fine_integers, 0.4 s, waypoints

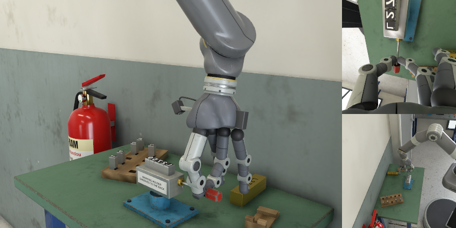R 534 116 86, -19 -9 -98, 88 42 -21, 0, tips 0 -18 175, 30 95 176, 0 6 176, -30 95 176. Camera 244 -449 377, 35 91 -23, 93 -37 0
53350,11555,8589,-16168,-25500,2755,0,0,-1772,17496,3034,9465,17614,0,558,17620,-3034,9467,17612

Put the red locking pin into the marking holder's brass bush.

52974,12527,8558,-16172,-25498,2749,0,0,-1060,17243,3034,9520,17596,0,-469,17165,-3034,9522,17594
